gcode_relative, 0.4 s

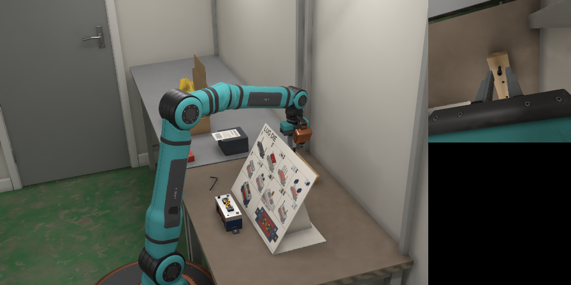R 604 422 72, 0 0 -100, 96 29 0, 24. Base. Camera 360 -1512 1108, -4 89 -46, 100 1 -6

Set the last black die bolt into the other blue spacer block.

G91 G1 X0.1 Y0.0 Z-0.6 A0.4 B0.2 C0.1 S23.7
